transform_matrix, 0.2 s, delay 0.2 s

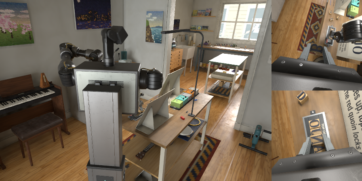R 610 -150 62, 41 -26 -88, -53 -85 0, 41. L 509 106 364, 48 -28 -83, -50 -87 0, 41. Base. Camera -956 -242 893, 92 8 -38, 9 -100 1
right matrix: 0.742 -0.533 0.407 0.610 -0.466 -0.846 -0.259 -0.150 0.482 0.003 -0.876 0.062; gripper: 0.041
left matrix: 0.718 -0.501 0.484 0.509 -0.417 -0.866 -0.276 0.106 0.557 -0.004 -0.830 0.364; gripper: 0.041
base: 0.000 0.000 0.000

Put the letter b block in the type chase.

right matrix: 0.739 -0.537 0.406 0.610 -0.469 -0.844 -0.261 -0.150 0.483 0.002 -0.876 0.052; gripper: 0.031
left matrix: 0.717 -0.501 0.486 0.509 -0.417 -0.866 -0.276 0.106 0.559 -0.005 -0.829 0.364; gripper: 0.031
